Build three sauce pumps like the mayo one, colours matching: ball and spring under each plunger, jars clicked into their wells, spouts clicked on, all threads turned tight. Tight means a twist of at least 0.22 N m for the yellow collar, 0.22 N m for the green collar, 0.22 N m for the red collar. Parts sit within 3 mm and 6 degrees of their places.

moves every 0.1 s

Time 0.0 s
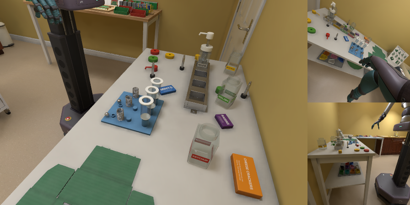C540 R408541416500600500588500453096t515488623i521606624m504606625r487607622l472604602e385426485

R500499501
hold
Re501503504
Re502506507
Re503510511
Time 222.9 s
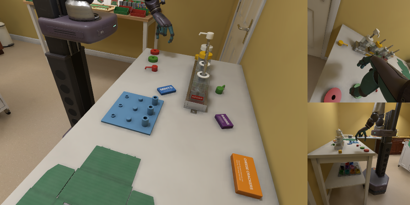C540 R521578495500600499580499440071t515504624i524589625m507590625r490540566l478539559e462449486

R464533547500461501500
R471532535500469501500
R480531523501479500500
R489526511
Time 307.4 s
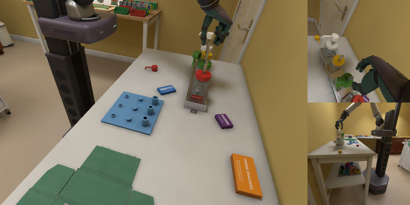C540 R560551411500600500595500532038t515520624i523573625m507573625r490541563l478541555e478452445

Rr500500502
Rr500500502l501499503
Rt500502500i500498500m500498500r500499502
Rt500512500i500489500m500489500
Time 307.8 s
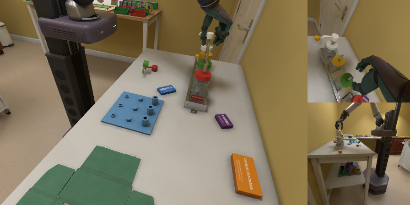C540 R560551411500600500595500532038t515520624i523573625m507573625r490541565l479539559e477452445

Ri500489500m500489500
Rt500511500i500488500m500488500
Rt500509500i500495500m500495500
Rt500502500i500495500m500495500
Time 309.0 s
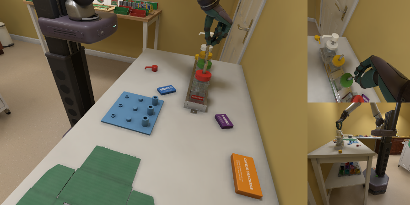C540 R560551410500600500595500532000t516541623i523554625m506555625r490540566l479539559e478452445

R497509500m500502501
R497511500
R497511500
R497512500
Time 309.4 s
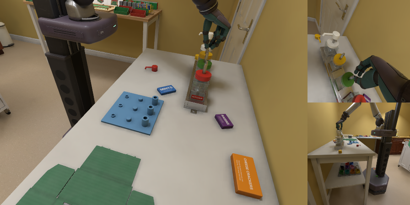C540 R560554410500600500595500532004t515538624i524557625m506557625r490540566l479539559e479453444

R496511500
R497508500
R497504500
hold
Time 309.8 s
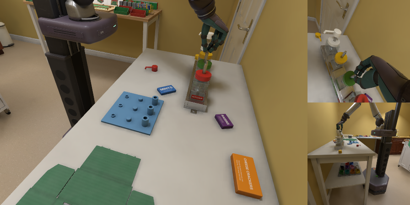C540 R559558410500600500595500532004t515537624i524557625m506557625r490540566l479539559e479454443

hold
R499500500
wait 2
R498503500
R497505500
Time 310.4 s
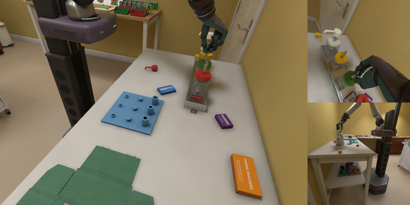C540 R559558411500600500595500532004t515537624i524557625m506557625r490540566l479539559e479454443

R497505500
R498503500
hold
hold
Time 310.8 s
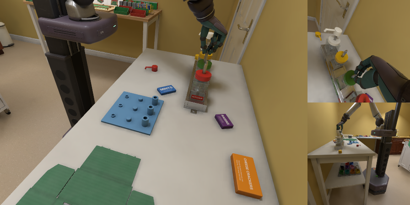C540 R559559410500600500595500532005t515537624i524557625m506558626r490540566l479539559e480454443

hold
R500490500
R502481500m500498499
R503475500e496495509
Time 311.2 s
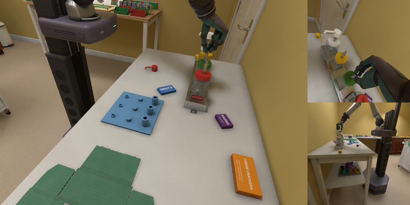C540 R559556411500600500595500532004t515537624i524557625m506557625r490540566l479539559e479454443

R503475499m500499500
R502478499
R500482499m500501500
R499487500
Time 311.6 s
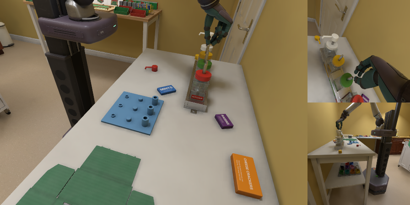C540 R560550410500600500595500532004t515537624i524557625m506557625r490540566l479539559e477452446

hold
hold
hold
hold
R495493497t500487500i500512500m500512500
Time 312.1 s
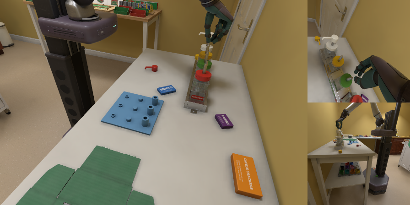C540 R560548410500600500595500532005t515537624i524557625m506557625r490540566l479539559e477452446

R489487494t500480500i500519500m500519500
R474487486
R459492479
R446497471t500497500
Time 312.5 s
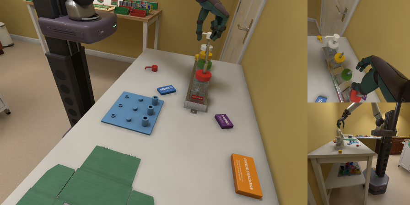C540 R552545406500600500595500532043t515518624i524576625m506576625r490540566l479539559e473449445

R440500468
R436500466
R436500466e481492490
R435500466500499500500e483494489
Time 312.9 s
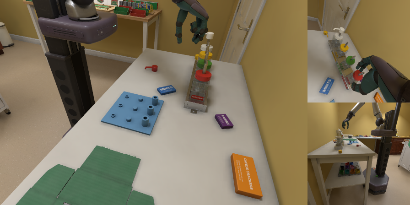C540 R533545394500600500595500532043t515518624i524576625m506576625r490540566l479539559e465445441

R435501466e486496488
R435501466
R435501466
R435502467
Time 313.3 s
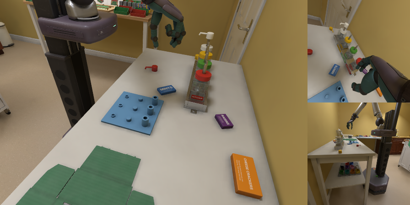C540 R512546382500600500595500533043t515518624i524576625m506576625r490540566l479539559e460444437

R434503468
R434504469
R434505469
R433506470
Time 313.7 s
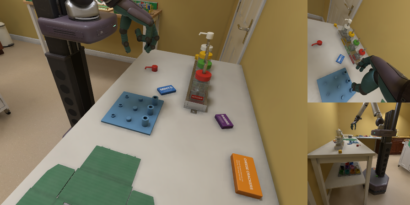C540 R492547371500600500595500533043t515518624i524576625m506576625r490540566l479539559e457445430

R433507471e495509473
R432508473e495511471
R432509474
R432509474
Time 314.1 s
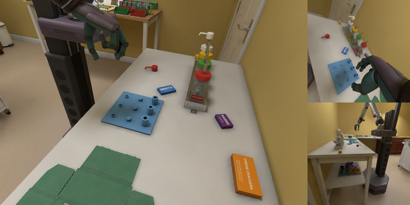C540 R471550361500600500595500533043t515518624i524576625m506576625r490540566l479539559e456448420

R433510475
R433510475
R433511476
R435510477e482521463
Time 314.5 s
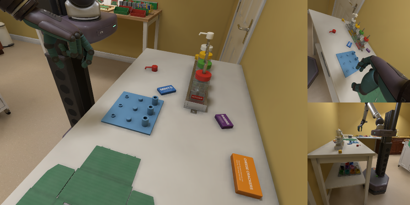C540 R452553352500600500595500533043t515518624i524576625m506576625r490540566l479539559e451453408

R440510479
R452508483
R464506488
R479503494
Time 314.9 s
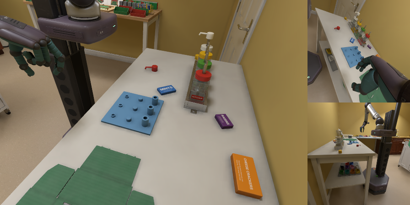C540 R435556345500600501594499533043t515518624i524576625m506576625r490540566l479539559e446459399

hold
hold
hold
R500499501
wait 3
R501499502
hold
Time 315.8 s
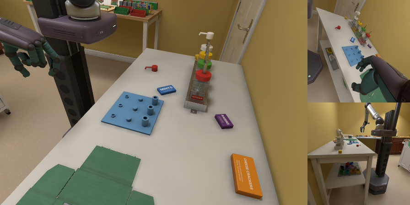C540 R433556344500600500595500533043t515518624i524576625m506576625r490540566l479539559e445460397

hold
R500499502
hold
hold
B497500500
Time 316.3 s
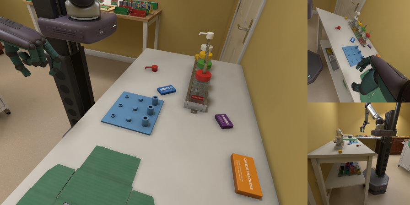C540 R433556345500600500595500533043t515518624i524576625m506576625r490540566l479539559e445460398

B486500500
B471500501
B457500501
B447500501
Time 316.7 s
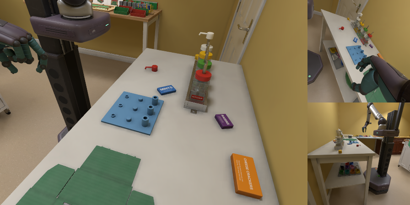C540 R423556348500600500594500533043t515518624i524576625m506576625r490540566l479539559e434460400

B443500501
B445500501
B452500501
B463500500
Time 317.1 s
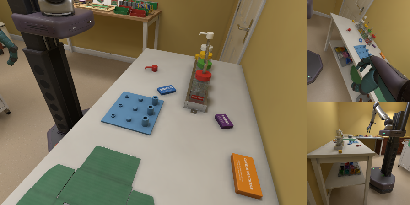C540 R398556355500600500594500533043t515518624i524576625m506576625r490540566l479539559e412460407

B477500500
hold
hold
hold
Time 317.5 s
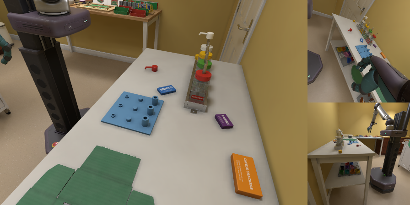C540 R395556356500600500594500533043t515518624i524576625m506576625r490540566l479539559e406460408

hold
hold
hold
hold
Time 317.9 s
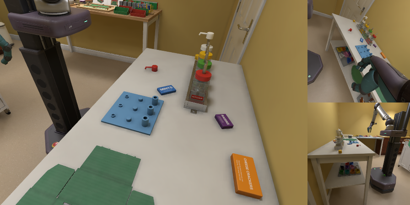C540 R395556356500600500594500533043t515518624i524576625m506576625r490540566l479539559e406460408

hold
R508499505500501500500
R519499509500503500500
R535499516500506501500
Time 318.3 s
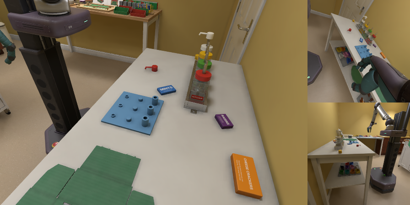C540 R398556357500600501595500531043t515518624i524576625m506576625r490540566l479539559e407459410

R549499522500508502500
R559500527500510502500
R565499530500510502500e523479541
R568499531500511501500e521481543
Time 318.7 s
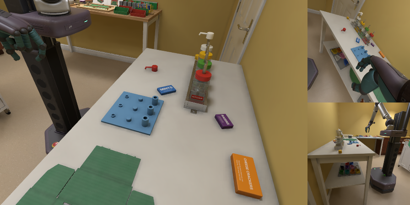C540 R417556366498600501598502521043t515518624i524576625m506576625r490540566l479539559e413452421

R569499532500511501500
R569500532500512501500
R568499532500512502500
R568499532500511502500
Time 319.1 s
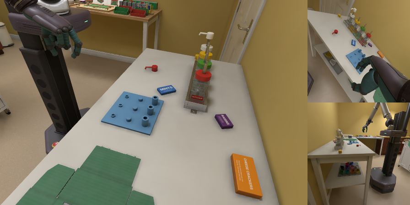C540 R439556377496600501600504508043t515518624i524576625m506576625r490540566l479539559e418447435

R568499531500511502500
R568499532500511502500
R568499533500512501500e510494532
R566499536500512501500
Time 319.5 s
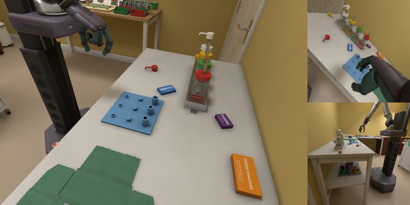C540 R461556388493600502600507496043t515518624i524576625m506576625r490540566l479539559e420444446

R563499540500512502500
R559499546499512502500
R554499552499513503500
R548499557499513503500
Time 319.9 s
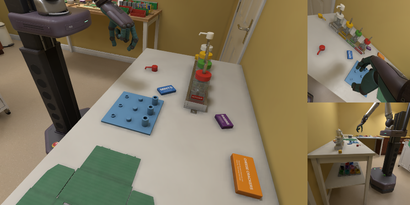C540 R479556403490599503598510482043t515518624i524576625m506576625r490540566l479539559e422443457

R542499561499514503500e502498542
R536499565499514503500e502500547
R531500569500513503500e502503553
R526499571500513503500e502506560
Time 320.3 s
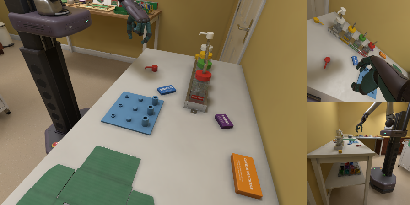C540 R490556424487599503594514467043t515518624i524576625m506576625r490540566l479539559e422442471

R523499572500513503500
R521499573499513503500
R521499574499513504500
R521499574499513504500e499532581
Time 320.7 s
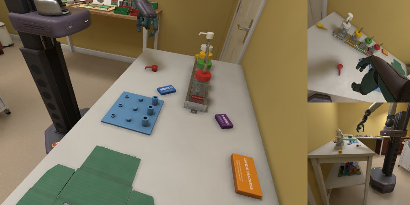C540 R496556448483598505587517454043t515518624i524576625m506576625r490540566l479539559e422447493

R521499574499513504500e496538579
R520499573499513504500e493542574
R518499573499513504500
R514500573498514504500
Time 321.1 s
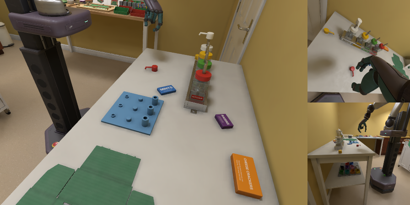C540 R502556472479598506579520442043t515518624i524576625m506576625r490540566l479539559e419459517

R508502574498515505500
R500504574498516505500
R492506573498517506500
R482508570497517506500e479536536
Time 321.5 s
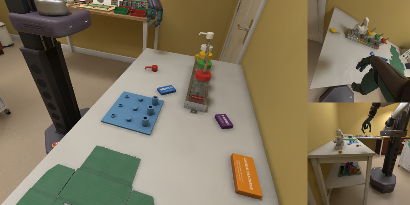C540 R501557496475597507566522428043t515518624i524576625m506576625r490540566l479539559e414472532

R473510568497518506500e476534532
R464511564496518506500
R458512560496519507500
R453513556496519507500
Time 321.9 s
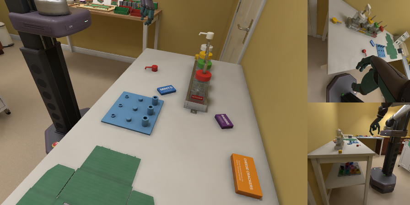C540 R489561517470595508548522415043t515518624i524576625m506576625r490540566l479539559e405482542

R451514554496519507500e472520516
R449514552496518507500e473520514
R448516551495518507500
R447519548495519508500
